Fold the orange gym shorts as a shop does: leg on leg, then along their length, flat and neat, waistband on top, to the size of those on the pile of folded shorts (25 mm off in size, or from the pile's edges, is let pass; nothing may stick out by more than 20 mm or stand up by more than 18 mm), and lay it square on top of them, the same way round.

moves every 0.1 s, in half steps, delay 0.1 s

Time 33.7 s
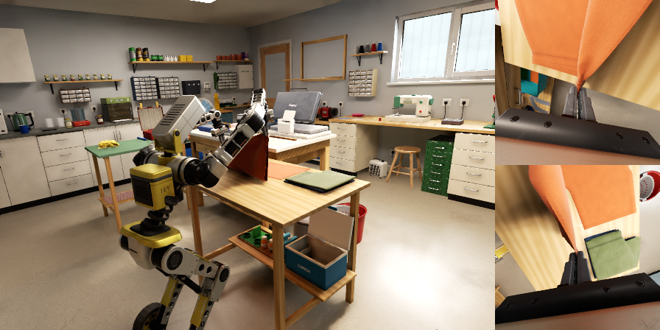C516 R522571634513598511580483558003e503542562 L456600723518597515425524439005e392564669

hold
hold
hold
R498498497 L498500497 B501500500
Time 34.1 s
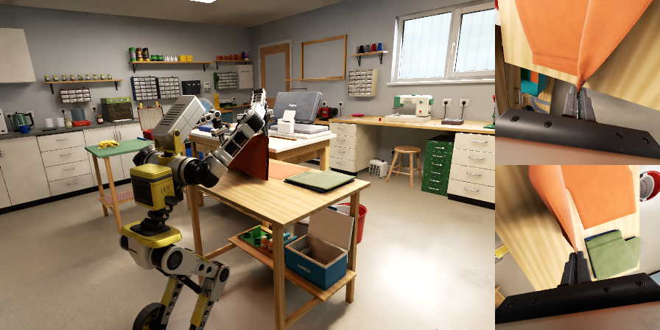C516 R522571634513598511580483558003e503542562 L456600723518597515425524439005e392564669

R494498492 L494500492 B504500500
R490500487 L489500488e472486506 B508500500
R488500484 L489500486e469484506 B510500500
R488500484 L488500484e469488506 B511500500
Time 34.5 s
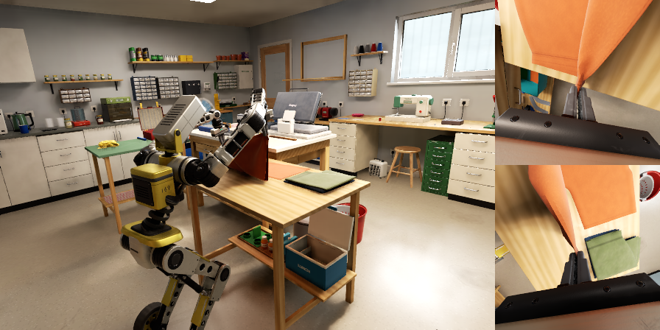C516 R521571634514598511580483558003e506541561 L456600723518597515425524439005e389562673

R489498486 L489498486 B509500500
R494500492 L494500492 B506500500
hold
R498498497 L498498497
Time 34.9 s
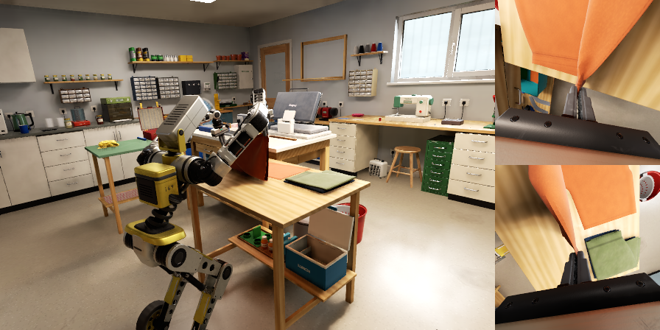C516 R522571634513599511580483558003e508541561 L456600723518597515425524438005e387561676

R498498497 L498498497 B501500500
R496500495 L498500497 B502500500
R496502495 L496502495 B503500500
R495500494 L492500493 B504500500
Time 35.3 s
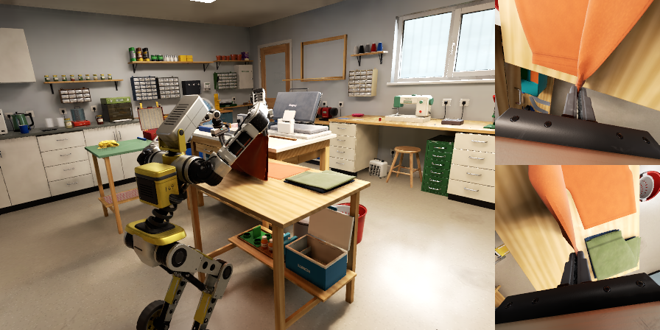C516 R521571634513598511580483558003e508541560 L456600723518597515425524439005e386560676

R494498492 L492498493 B506500500
R493500490 L494500492 B506500500
R493500488 L493500490 B507500500
R490498487 L490498487 B507500500
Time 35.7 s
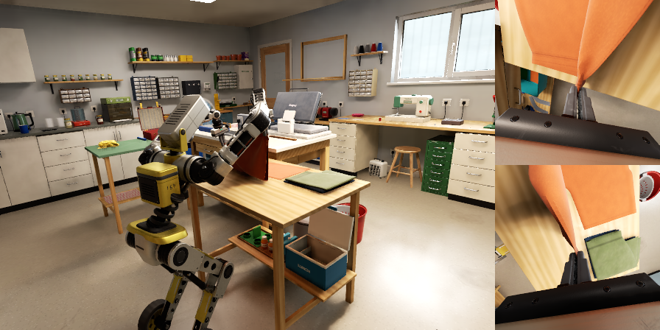C516 R521571634514598511580483558003e511541560 L456600723518597515425524439005e384560679

R490498487 L490498487 B508500500
R490500487 L489500486 B509500500
R489500486 L489500486 B509500500
R488500484 L489500486 B509500500
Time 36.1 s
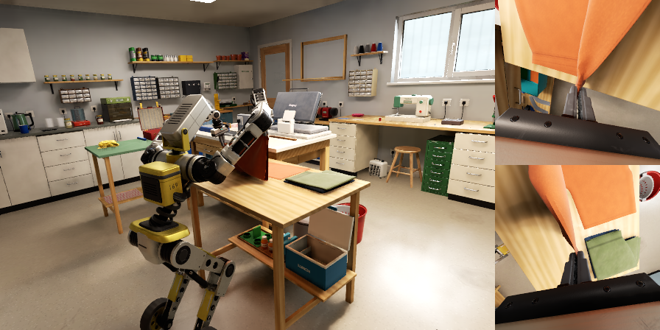C516 R521570634514598511580483558003e513541560 L456600723518597515425524439005e382559682

R488498484e498494481 L486498485 B510500500
R488498484e498492481 L488500484 B510500500
R488500484 L488502484 B510500500
R487500482 L487500482 B511500501
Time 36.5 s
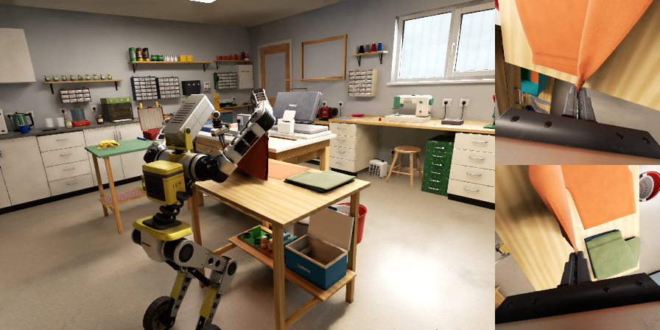C516 R521570634514598511580483558003e516540560 L456600723518597515425524439005e380558686

R487500482 L485498484 B511500501
R488500484 L486500485 B510500500
R487500482 L487500482 B510500499
R487498482 L487498482 B510500500
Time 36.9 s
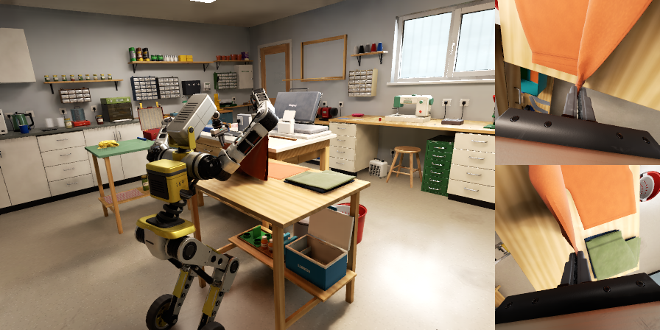C516 R521570634514598511580483558003e519540560 L455600723519597515425524438005e378557690

R488500484 L489500486e484492495 B510500500
R488500484 L489500486 B510500500
R489498486 L488500484 B510500500
R490498487 L489500486 B509500500
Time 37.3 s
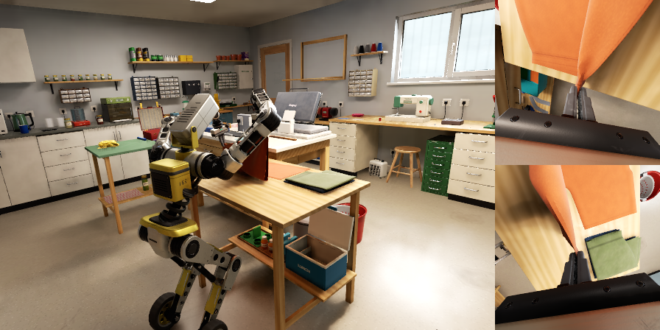C516 R521570634514598511580483558003e522540561 L456600723518597515425524439005e377556693

R490500487 L490500487 B508500500
R490500487 L490498487 B507500500
R492500489 L490498490 B507500500
R493500490 L491500492 B506500500
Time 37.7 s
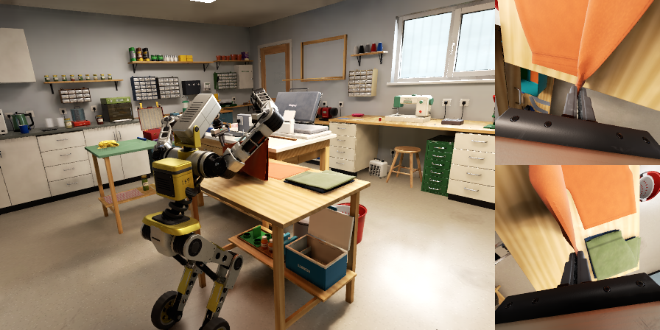C516 R521570634514598511580483558003e524540561 L456600722518597515425524439005e376556695

R494500492 L494500492 B505500500
R496498491 L495500494 B504500500
R497498492 L496500495 B504500500
R496500495 L496500495
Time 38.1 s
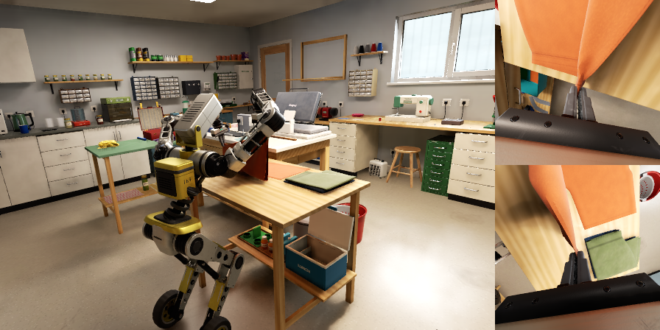C516 R521570634514598511580483558003e526541561 L456600723518597515425524439005e376556697

B502500500
hold
R500500500
hold
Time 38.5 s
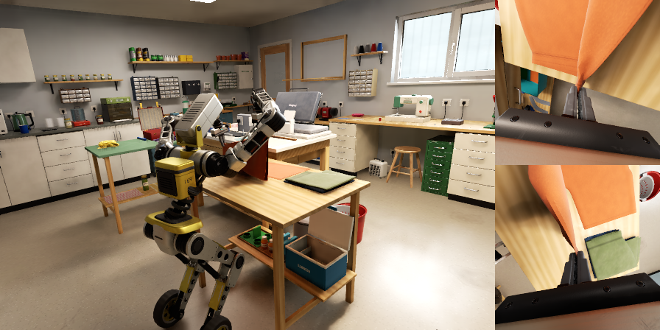C516 R521570634513598511580483558003e526541561 L456600723518597515425524439005e376556697

hold
hold
hold
hold
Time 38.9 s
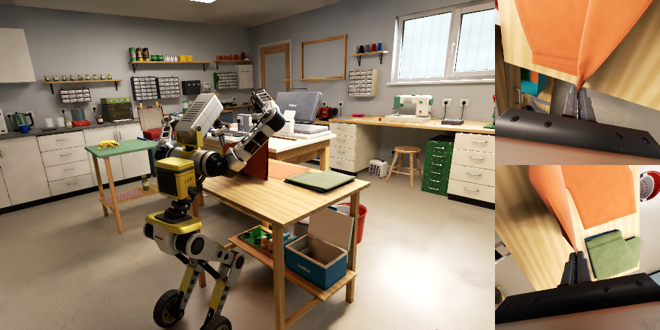C516 R521570634513598511580483558003e526541561 L456600723518597515425524439005e376556697

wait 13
R509494508 L506496505
R518490517502500499500 L512492509502500499500
R523492520 L514492512
R526494521503498498500 L514494512
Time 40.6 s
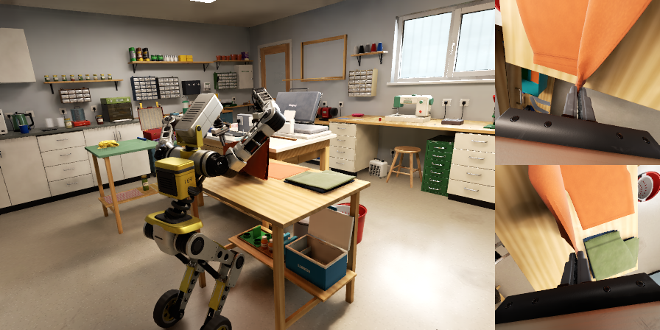C516 R524569637514598511580482558003e526540564 L457599724519597516425524439005e378556697

R530496523 L517498512502500499500
R531498524 L518498514
R532498526500500497500 L518498517502500499500
R533500527502500496500 L518500517
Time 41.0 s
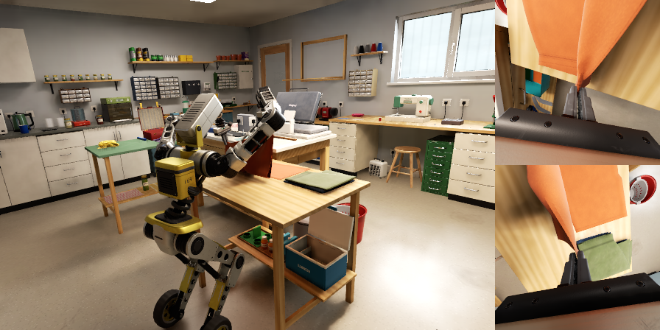C516 R530568642514598512579481558003e526541569 L461598727519597516425525439005e383556698

R535502529 L519502515502500499500
R537504529503498498500 L521502517
R539506531 L523502517502500499500
R539508531502498496500e498502527 L523502517
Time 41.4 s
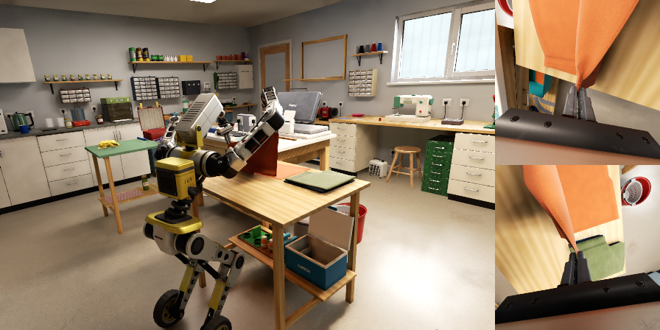C516 R538569648516598514578479559003e527542574 L466598731520597517425526439005e388557698

R540510533e496502528 L522506519502500499500
R540510533503500498500 L522506519502500496500
R543516533503500498500 L523508517
R543518533502498496500 L523510517502500499500
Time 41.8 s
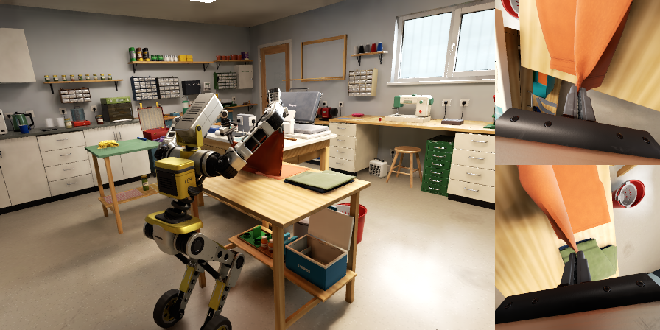C516 R547572655518597515577477559003e527544581 L471600735521596517426528439005e394559698

R541522534502498496500 L523512520
R541524534505498496500 L523512520502500499500e526506495
R540526533 L522514519e526506495
R540528530502500496500 L522514516503500498500
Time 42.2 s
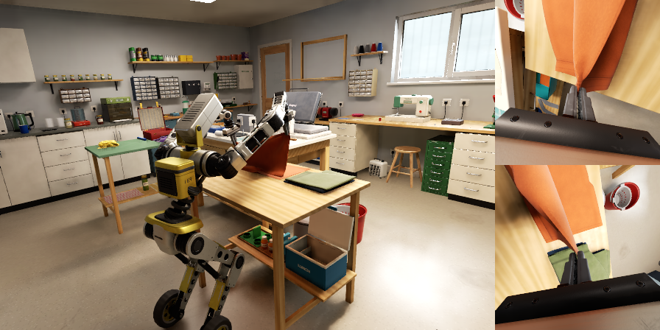C516 R556577663519597517576474560003e527548589 L476602739522596518426528440005e400561698

R539532531502500496500 L521518517
R537534532503498498500 L521518517
R537536529503498498500 L521520517500500497500
R535540526502500496500 L519522515
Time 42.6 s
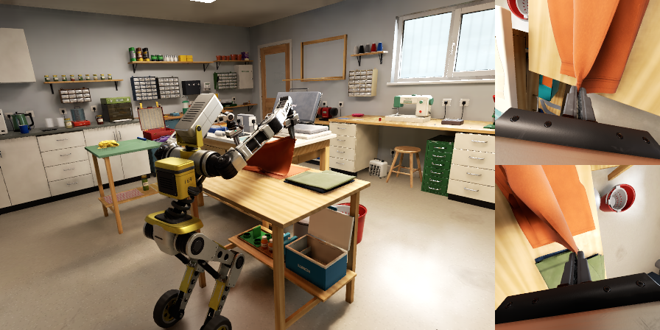C516 R565584670521596519575472560003e527553597 L480606743523595519426530440005e406564697

R532542526504500495500 L516522515502500499500
R531542527 L518522514
R530544523503498498500 L515524514503500498500
R527546522 L514524512
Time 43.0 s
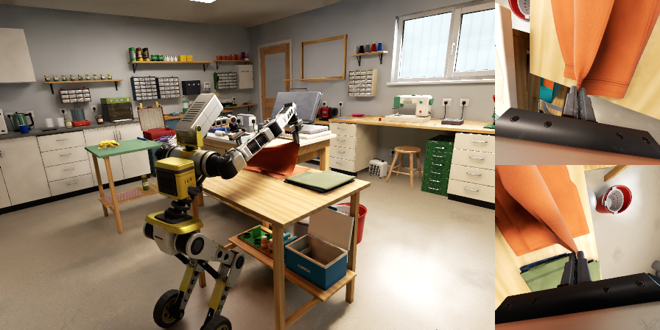C516 R572594676523595521574469560003e528560602 L485611746524595520426531440005e411568697

R525544519502498496500 L513524510
R522546519502498496500 L513524510502500499500
R521548517503500498500 L512526509
R519548515503500498500 L509524508
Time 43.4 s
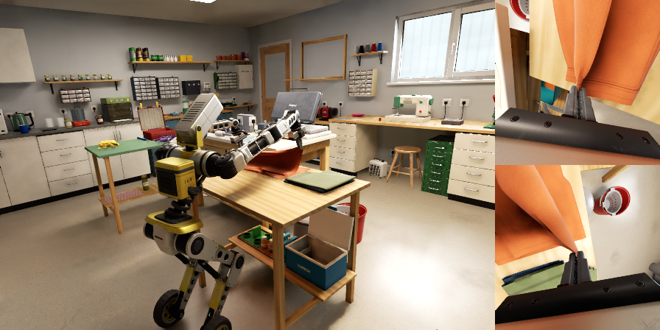C516 R577604680524594523573467560003e528566607 L487617748525595521427533441005e414572697

R517546512502498496500 L508526507502500499500
R514546512 L508524507
R512546509503500498500 L506524505500500497500
R512544509503500498500 L505524504
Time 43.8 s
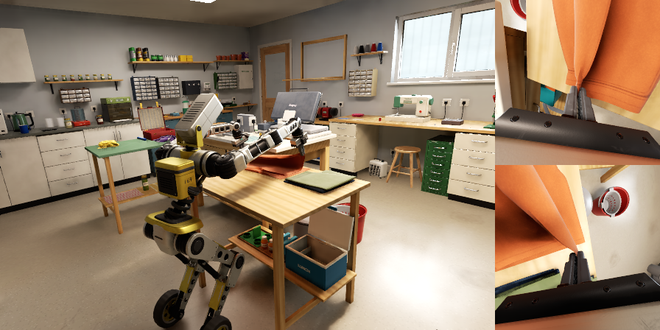C516 R581615683526594524572465560003e529572608 L489623750526594521427534441005e416576697

R509542506 L502522503502500499500
R505542506502498499500 L502522503e503504500
R505540504503498498500 L502522503
R505538504 L503518500502500499500
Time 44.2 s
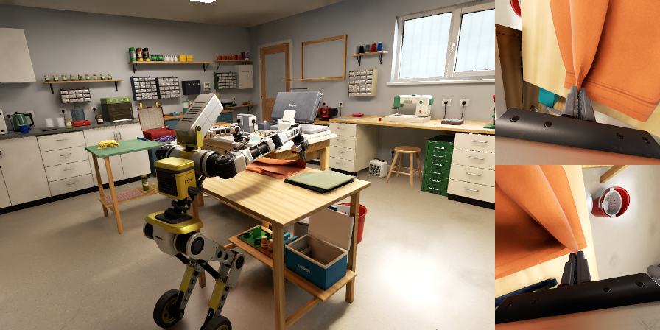C516 R582624684527593526571463560003e531576608 L490628750527594522427535441005e416577697

R502534503502500499500 L501520502
R501532502500498497500 L500518503
R503530500 L500514500
R500526500502500499500 L500514500500500497500
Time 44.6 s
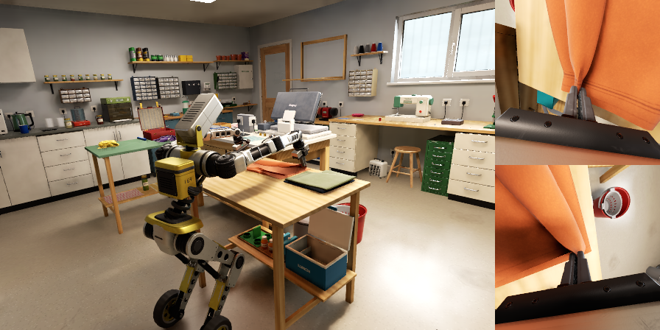C516 R583632685528592527570461561003e532579607 L490632751527594522427535441005e416579698

R500514500
L500502500500500500500
R500500500
hold
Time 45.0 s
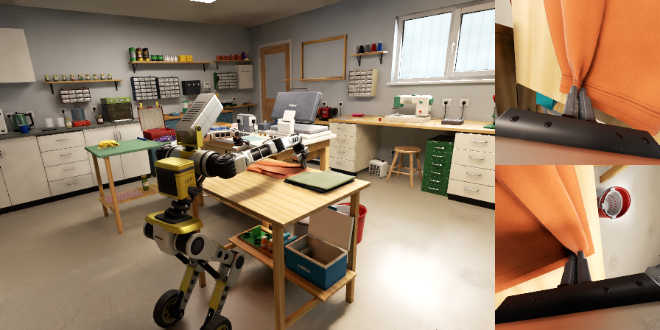C516 R583634685528592527570461560003e532580607 L490633751528593523428536441005e415579698

hold
R500500500
R501500502
hold
hold
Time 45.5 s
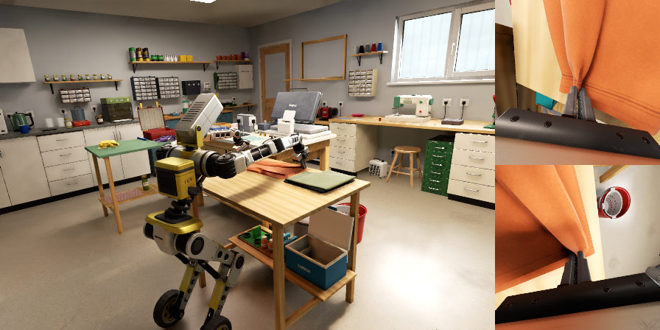C516 R583635685528592527570461560003e532580607 L490633751528593523428536441005e415580698

hold
R499490498496500498500 L499494498498500504500
R496478498492502499500 L498488497496500505500
R494468495493502500500 L498484497497500502500
R492466493495500504500 L496482498498500501500
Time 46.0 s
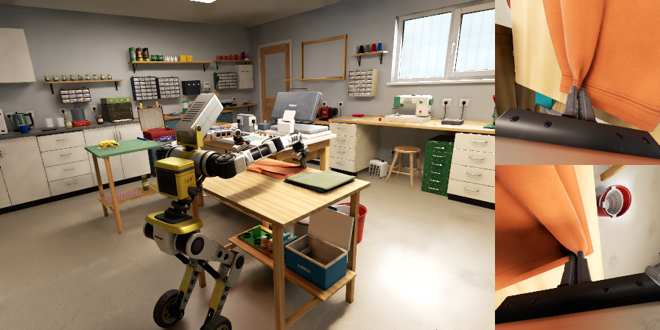C516 R583631684529593524570463561003e530578609 L490632750526594521427533441005e417579697

R491464492 L495480496498500504500
R488464491496500505500 L495480496498500504500
R486460488496500505500 L495478496497500502500
R482460486496500505500 L494476495495500504500
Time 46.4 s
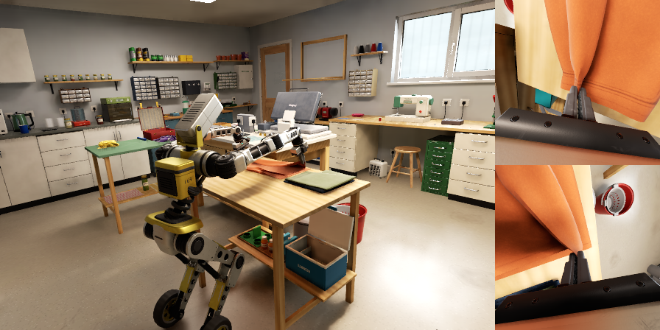C516 R580623682526594521571467562003e530574608 L489627749524595519426531440005e418577696

R481460482495502504500e499466488 L492476493496500505500
R477460480495502506500 L490476493496500505500
R474458479495502506500 L488476491495500506500
R473458478495502506500 L488474491496500505500
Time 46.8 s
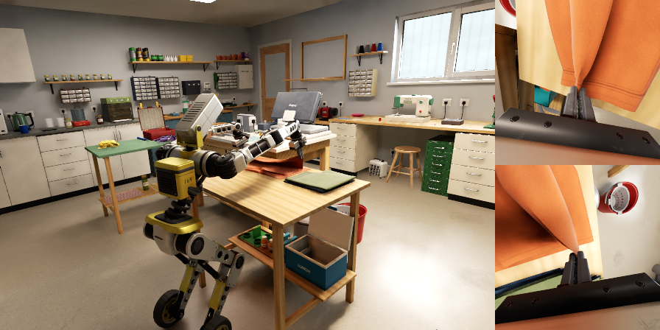C516 R576614679522596518573471562003e530567604 L487622748520597516425526439005e419575695

R470458477495502506500 L487474490496500505500
R469456476496500505500 L483474491496500505500
R471456475496500505500 L485476487496500505500
R471456475496502505500 L484474485496500505500
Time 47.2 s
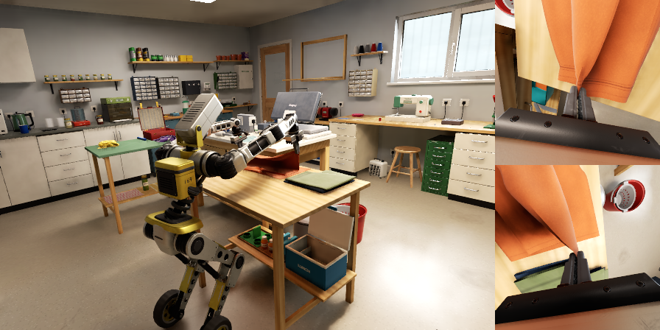C516 R569605673519597515574476563003e530561599 L484616746516598514424521439005e418572695

R466458475496502505500 L482474486496500505500e489476498
R467458473495500506500 L479474486495500504500
R467458473495500506500 L479474486495500504500
R465460474496502505500 L481476485496500505500
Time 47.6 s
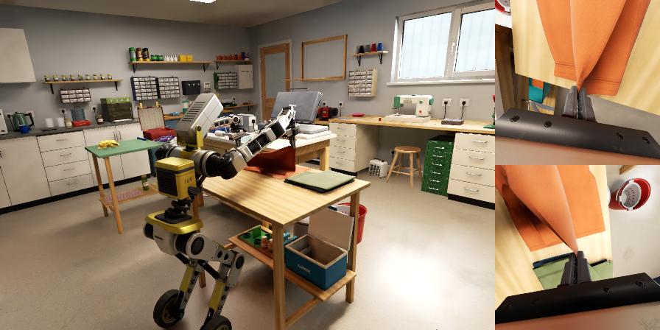C516 R562595667515598512576481563003e530555594 L480610742513599511423517438005e414567695

R465460471496502505500 L479478483496500505500
R465460471496500505500 L478478481496500505500
R467460473496500505500 L479480483
R468460474495500506500 L479480483495500504500
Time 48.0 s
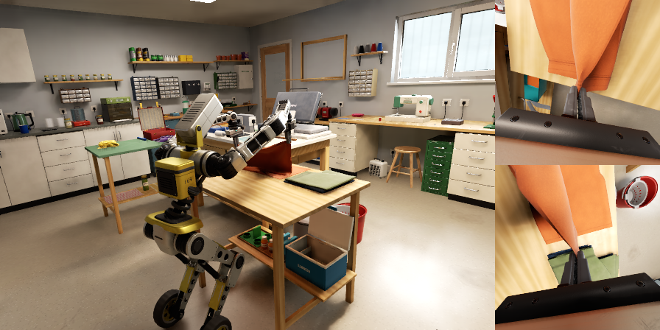C516 R554586661511599509577485563003e529550589 L476606739510599508423513438005e410563696

R468462474 L478482484495500504500
R468464474495500504500 L478484484496500505500
R467466473496500505500 L479484483496500505500
R468470474496500505500e489480483 L481488485496500505500
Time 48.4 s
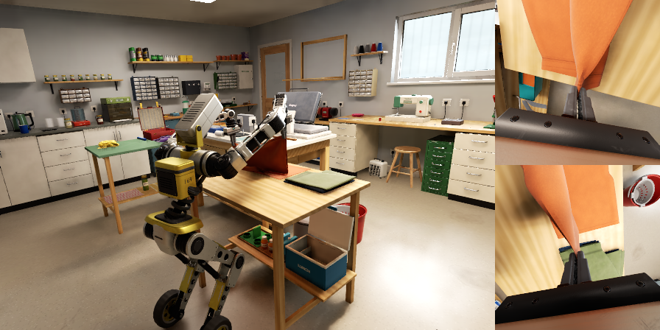C516 R547578656508599506577490563003e528547585 L471602735507600506423509437005e406561696

R469474473496500505500 L481490485
R468478474495500504500 L481492485498500504500
R469482476496500505500 L481492485496500505500e486488498
R470486477495500506500 L484494485495500504500e489488498
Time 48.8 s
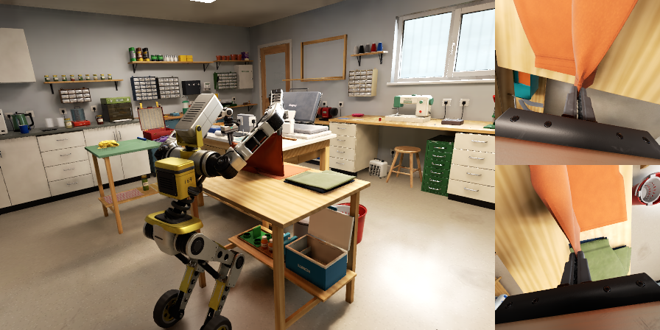C516 R540572650505600504577494563003e526544581 L467600732504600504422505437005e402559696

R472488476 L485494486495500504500
R473488478496500505500 L483498488496500505500
R477492480496500505500 L486498488498500504500
R479494483 L488498491497500502500
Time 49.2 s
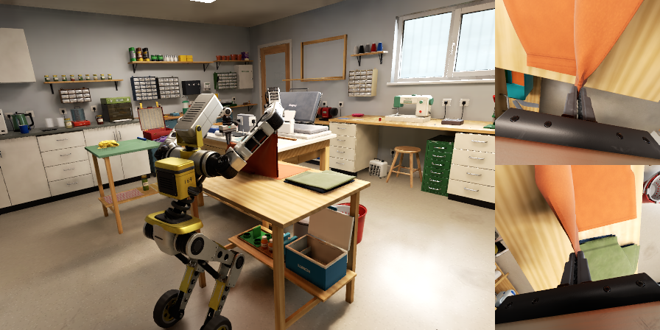C516 R534570645501600501578498563003e526542578 L463599728501600501422501437005e399558696

R487496490498500501500 L492498496
hold
R500500500
R501500502
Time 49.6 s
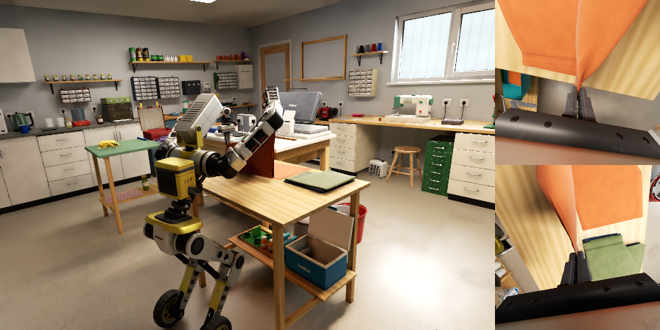C516 R532569643500600500577500563003e526542576 L462598728500600500422500437005e398558697

R506502505 L504500502
R514504512 L509500506
R519506515 L512502509
R522506519 L513502510
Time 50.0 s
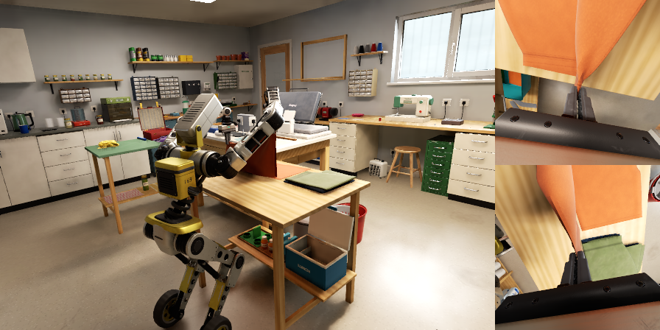C516 R534570645500600500577500563003e526543579 L463598728500600500422500437005e401558696

R525508519 L513504510
R525510519 L514504512
R525510519 L514504512
R521512517 L513504510
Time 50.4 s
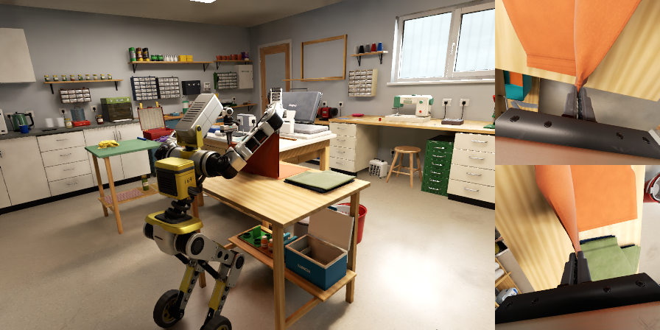C516 R539572649500600500577500563003e526545584 L466599731500600500422500437005e406560695

R518512514 L510506507
R514510512 L508504507
R508506507
L501500502
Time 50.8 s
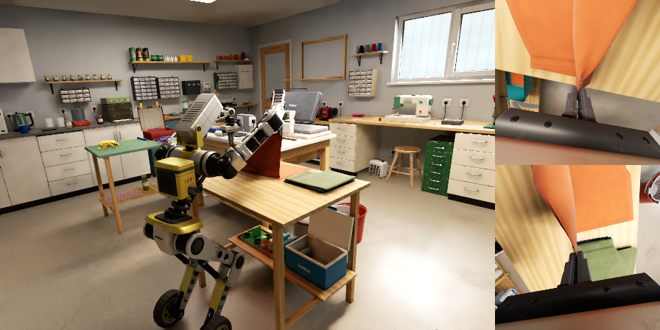C516 R543574652500600500577500563003e526546587 L468600733500600500422500437005e409561695

hold
hold
hold
hold
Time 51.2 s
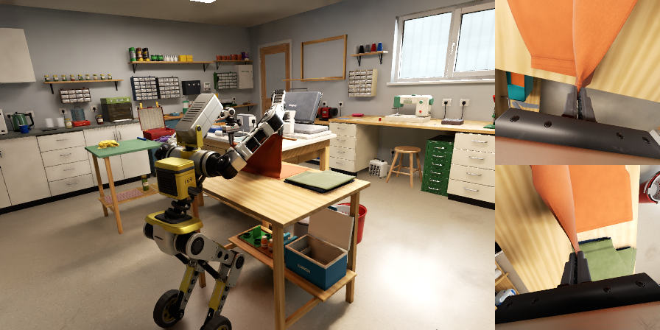C516 R543574652500600500577500563003e526546587 L468600733500600500422500437005e409561695

hold
hold
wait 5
R505506504 L502502503
R512512506 L506504505502498499500
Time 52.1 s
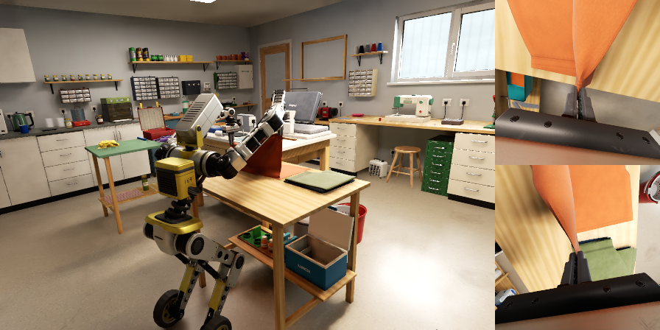C516 R543575652500600500578500563003e527546587 L468600733500600500422500437005e409561695

R514516509502500499500 L509508508503500498500
R513518510503500498500 L509508508
R514518512502500496500 L509506506502500499500
R517520512502500496500 L510508507503500498500
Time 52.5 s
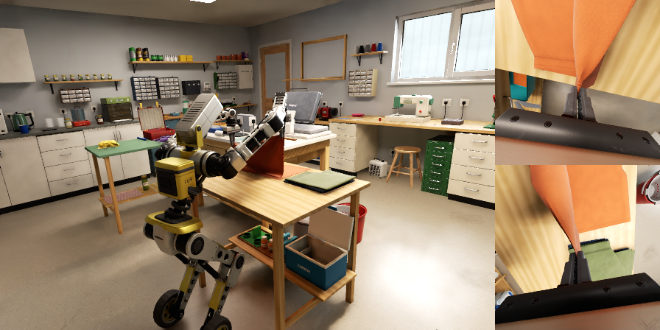C516 R546579654502600501577498563003e528548588 L470602735502600501422502437005e411562695

R518522514503500498500 L510508510505500496500
R518522514503500498500 L512510509502500496500
R519524515504500495500 L513510510502500496500
R519526515504500495500e502504503 L514512512503500498500
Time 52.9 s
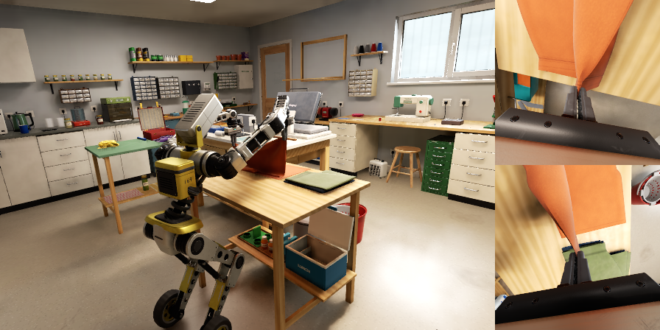C516 R550584658505600504577494563003e529550589 L473604737504600504423506437005e412564695

R521526517505500496500 L514512512505500496500
R521524517505500496500 L513514510504500495500
R523526517504498495500 L512514513504500495500
R523528517505498494500 L514514512504500495500
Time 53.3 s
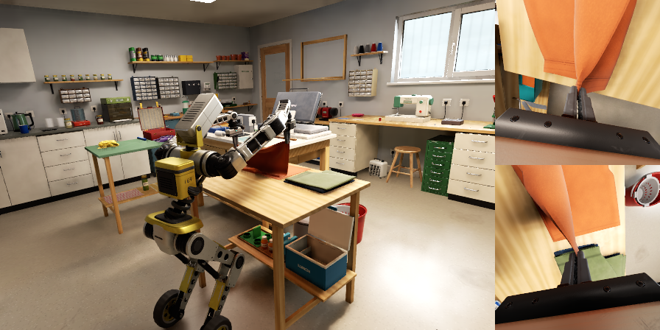C516 R555590661508599507577490563003e530552591 L476607739508600506423510437005e414566695

R525530519505500494500 L516516511504500495500
R525530519505500494500 L514516512505500494500
R525530519505498494500 L515518514505500494500
R525530519505498494500 L514518512504500495500
